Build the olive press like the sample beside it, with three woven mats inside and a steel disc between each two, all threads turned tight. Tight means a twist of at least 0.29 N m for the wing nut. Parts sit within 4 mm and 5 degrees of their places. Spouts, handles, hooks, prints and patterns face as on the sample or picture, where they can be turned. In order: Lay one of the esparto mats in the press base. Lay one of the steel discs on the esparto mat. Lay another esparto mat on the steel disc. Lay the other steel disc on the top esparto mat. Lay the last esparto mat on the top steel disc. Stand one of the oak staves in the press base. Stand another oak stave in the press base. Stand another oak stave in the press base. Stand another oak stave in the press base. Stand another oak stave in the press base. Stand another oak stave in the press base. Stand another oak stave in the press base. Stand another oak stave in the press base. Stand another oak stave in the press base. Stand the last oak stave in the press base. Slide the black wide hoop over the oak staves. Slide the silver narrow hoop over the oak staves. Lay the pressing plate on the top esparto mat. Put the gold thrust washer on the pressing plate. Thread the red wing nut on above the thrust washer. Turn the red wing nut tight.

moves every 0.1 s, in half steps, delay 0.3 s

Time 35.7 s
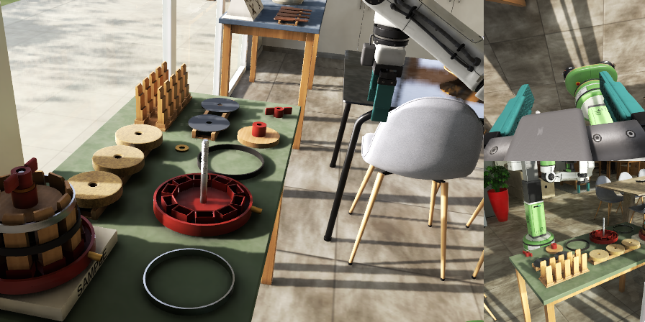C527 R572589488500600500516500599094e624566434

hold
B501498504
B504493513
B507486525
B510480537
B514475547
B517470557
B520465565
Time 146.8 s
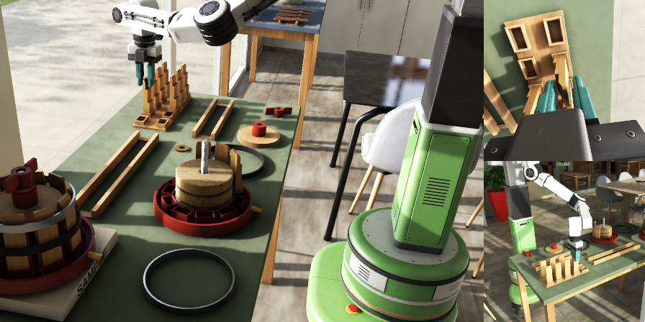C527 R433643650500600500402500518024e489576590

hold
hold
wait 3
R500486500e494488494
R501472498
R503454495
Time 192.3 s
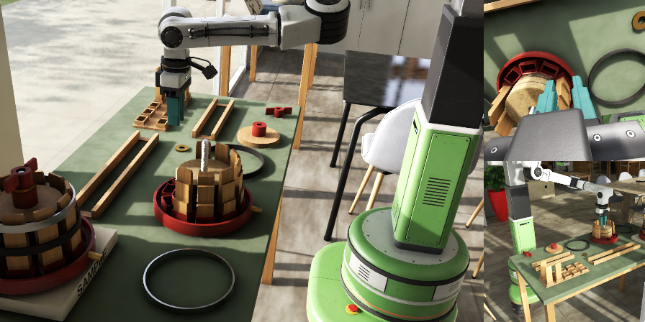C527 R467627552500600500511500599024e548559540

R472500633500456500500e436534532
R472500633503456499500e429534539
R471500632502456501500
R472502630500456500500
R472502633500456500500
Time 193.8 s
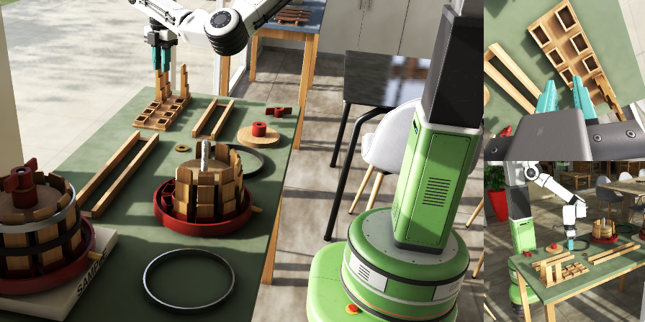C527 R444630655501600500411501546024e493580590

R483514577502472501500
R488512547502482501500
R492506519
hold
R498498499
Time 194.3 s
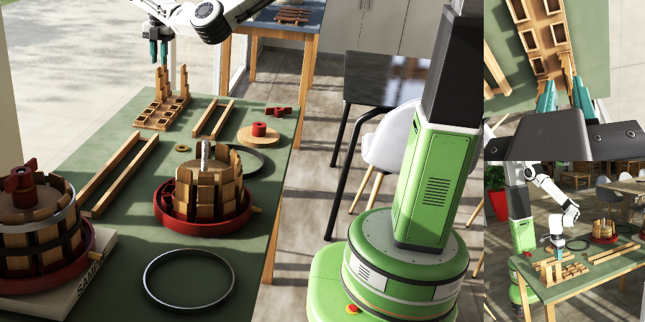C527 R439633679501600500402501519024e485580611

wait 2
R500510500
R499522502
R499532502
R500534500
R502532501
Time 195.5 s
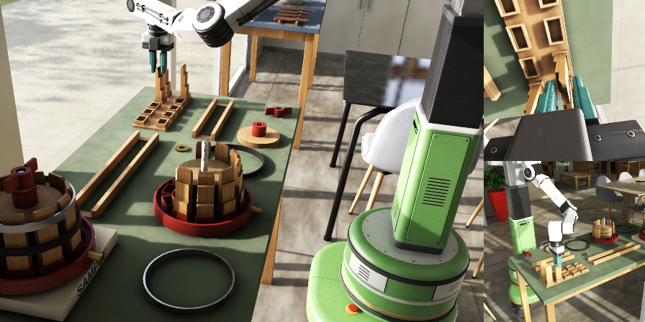C527 R439643680500600500402500518024e487583613

hold
R500498500
hold
hold
hold
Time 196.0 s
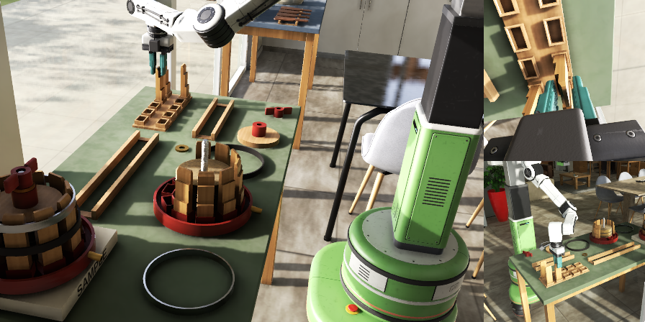C527 R438643680500600500402500518017e487583613

hold
hold
R500486500
R500470500e490486493
R502452494
R505444482500502500500
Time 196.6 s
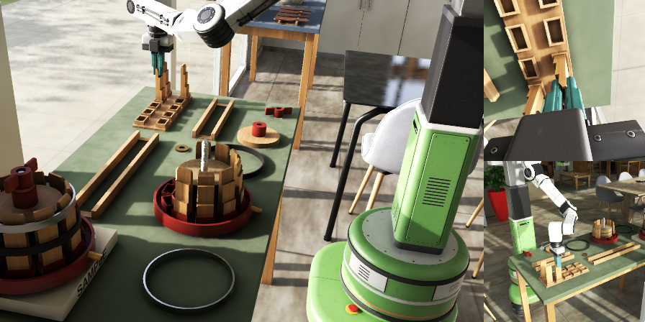C527 R438642680500600500402500518008e487583613

R510444449500508500500
R516450415500514500500e517494423
R521460389500524500500e528494403
R523468378498534499500e538494398
R523474374498544499500e543488399
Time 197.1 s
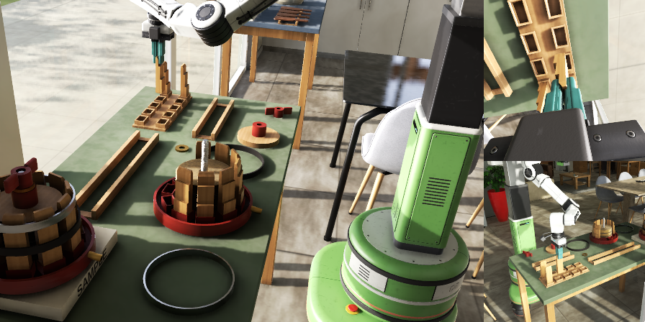C527 R440629670499600500403499523008e488580602

R523474374498552499500e539460389
R523474374499558497500e542450389
R524476372499560497500e551454397
R523478374501560498500e562464407
R523478374500558500500e566462414
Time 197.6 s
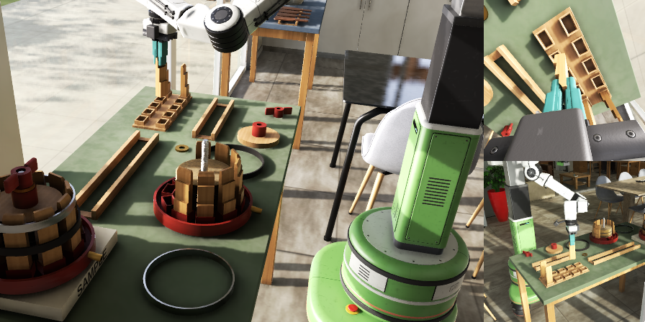C527 R446622638499600500419500559008e498574575

R523478374498558499500
R523480374498558499500
R522482373500558500500
R523482374500560500500e572458445
R523482374500560500500e572454449
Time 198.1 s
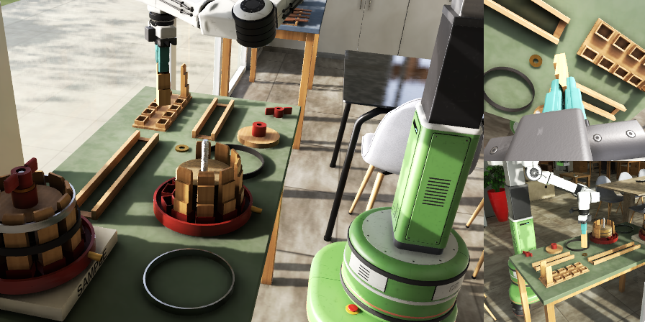C527 R452616605500600500461500592008e516564553

R523484374500558500500e569456457
R523484374498558499500
R523484374497560501500
R523486374499560502500
R522486373500558500500
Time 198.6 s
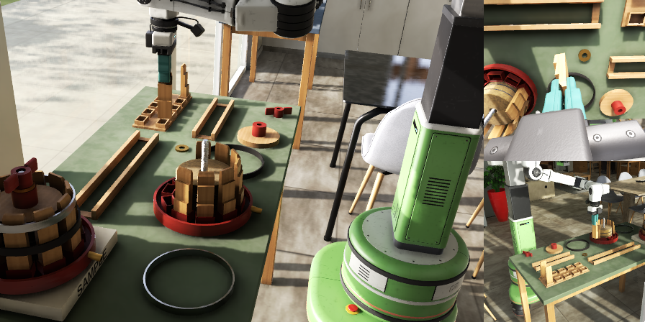C527 R459612572500600500512500599008e535554541

R522488373500558500500
R523488374500560500500
R523488374498560499500
R522486376497558501500
R521488385499554502500
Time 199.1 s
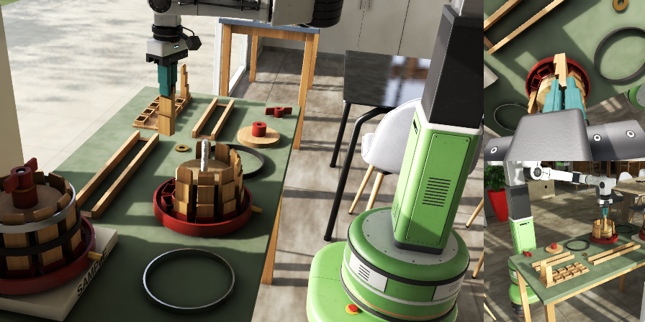C527 R465609539500600501561499579008e547547536

R519490398500548500500
R512494427500536500500
R508496455497524501500
R503498481497512501500e497490498
R502498494
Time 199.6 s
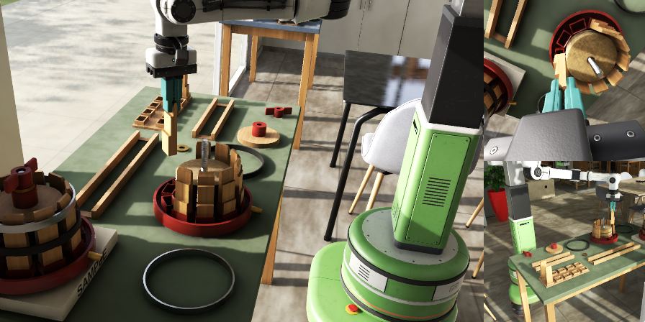C527 R470606511500600501589499546008e549543535

hold
hold
hold
hold
R499500502
hold
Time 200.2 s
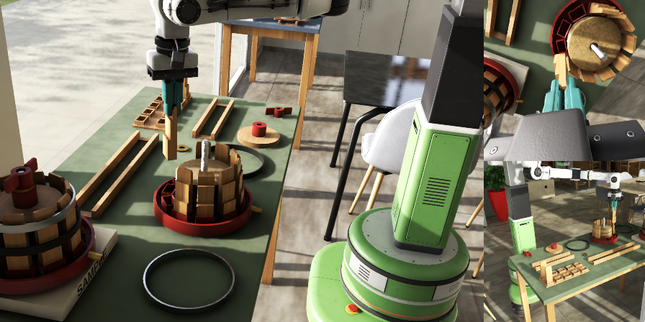C527 R471606509500600500591500541008e549542535

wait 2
R500512500
R499528502
R501556503
R502578501
R502592501
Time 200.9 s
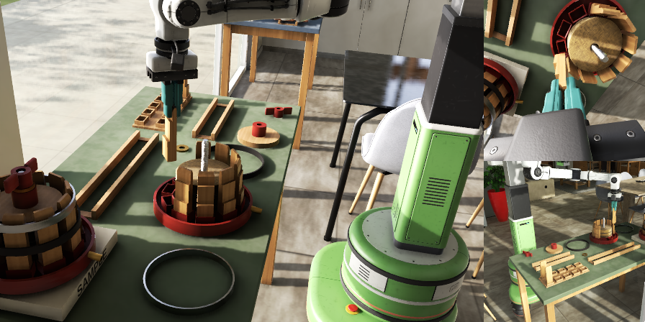C527 R470609509500600500591500541008e548544535

R500590500e487540513
R500570500
R500548500
R500536500
R500534500
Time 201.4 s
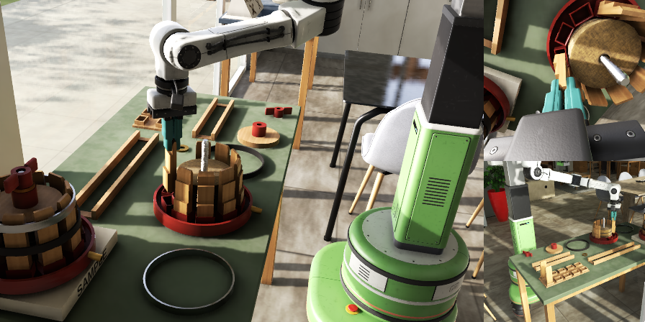C527 R470630509500600500591500541008e545554538

R500530500
R502528501
R502516501
R500504500
hold
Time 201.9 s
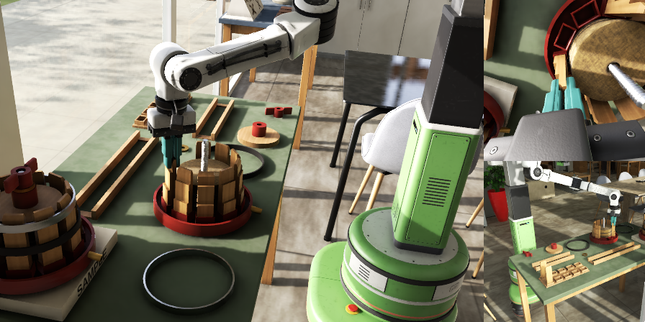C527 R470639509500600500591500541008e544559540

hold
R500500500500500500512
hold
hold
hold
hold
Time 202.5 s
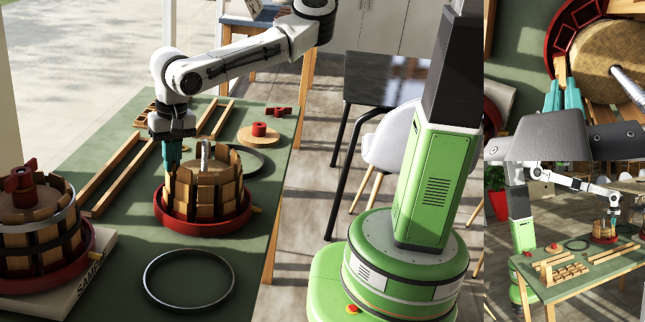C527 R470640509500600500591500541008e543559541

hold
hold
hold
R500484500
R501466503
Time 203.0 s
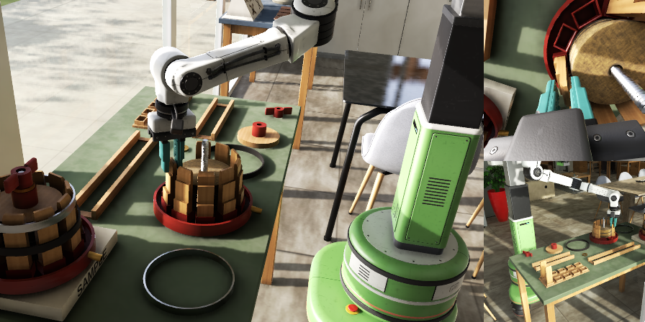C527 R470640509500600500591500541020e543559541

R500450507
R500444522500500500504
R498452558500502500500e524478489
R493468594502504501500e524486492
R493486620503506499500
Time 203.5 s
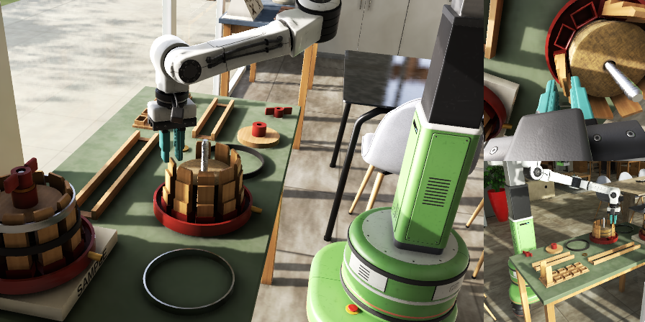C527 R470631511500600500591500541020e546556539

R492496632501508498500
R492498636500510500500
R492500636500512500500e487510506
R493500634501514498500e477508506
R493498634501514498500e466512508
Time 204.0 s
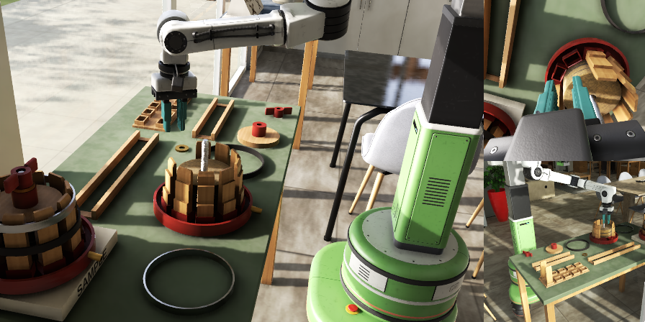C527 R468627541500600499594500535024e550556539

R493498634502514501500e458516513
R493500634502514501500
R493500634501514498500
R490500635501514498500
R491500633500514500500
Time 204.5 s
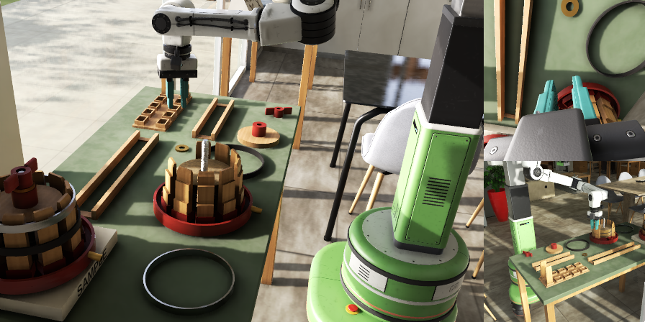C527 R466627576499600500597501523024e541559541

R493502634502514501500e419516540
R493502634502514501500e415518549
R491502633500514500500e411522559
R491504633500514500500e412522569
R491504633500514500500e413520577
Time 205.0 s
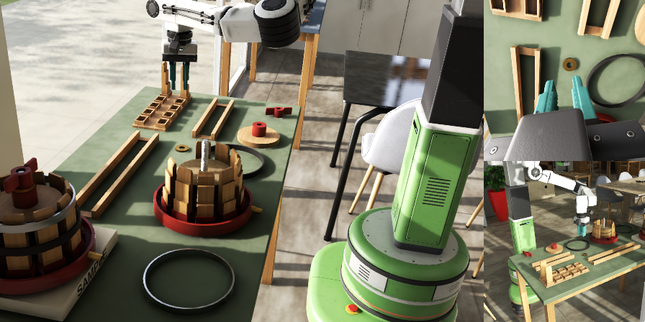C527 R464627611500600500599500511024e520564551

R493506634500514500500e415518585
R493508634500514500500e419518593
R494510633502512501500e426514597
R494510633502512501500
R491510633502514501500
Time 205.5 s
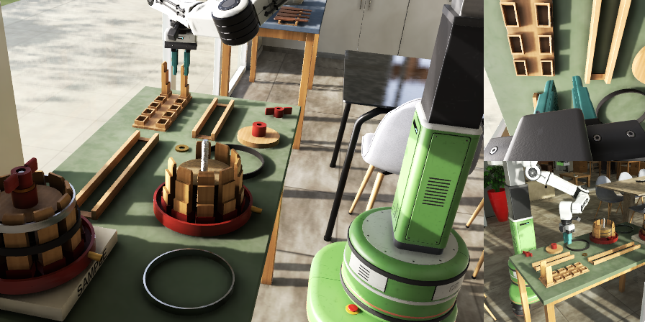C527 R461629646500600499600500498024e497569572

R492512632500514500500
R493514623500512500500
R493514608502512501500
R493510579502510501500e479494572
R496506550
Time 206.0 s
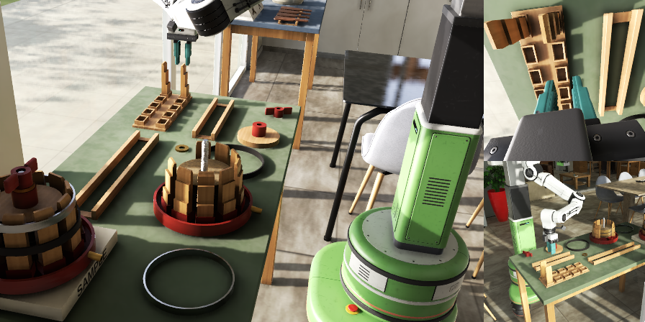C527 R459632680500600499599499486024e482572601

R497502522
hold
hold
hold
hold
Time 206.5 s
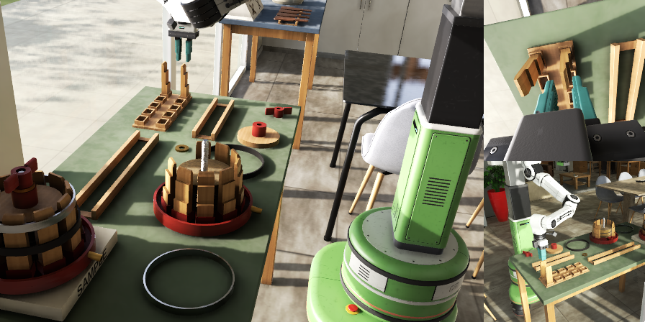C527 R459634693500600500598500482024e479571613

hold
R499498497
hold
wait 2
R502510501500502500500
R503522502500504500500
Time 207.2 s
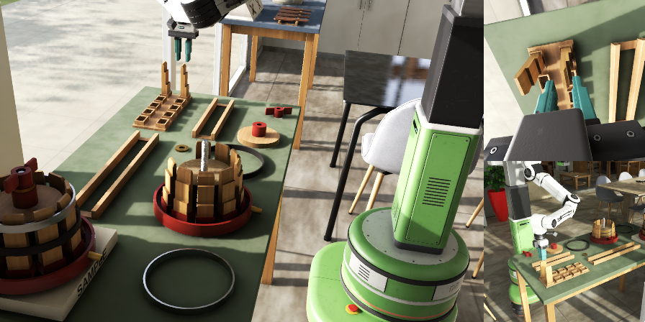C527 R458634692500600500598500482024e479571612

R503532502
R502534501
R501534498
R500526500
R500514500
hold
